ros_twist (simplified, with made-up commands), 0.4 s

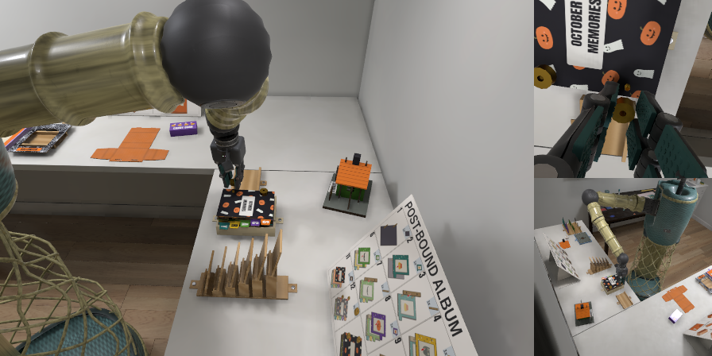R 644 -273 960, 13 10 -99, -57 82 1, 20. Base. Camera 178 -928 1603, 52 58 -63, 73 -68 -1

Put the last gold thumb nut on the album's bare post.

twist: {linear: {x: 0.001, y: 0.001, z: -0.009}, angular: {x: 0.00, y: 0.00, z: 0.00}}
gripper: {position: 0.011}
cmd_vel: {linear: {x: 0.000, y: 0.000}, angular: {z: 0.000}}
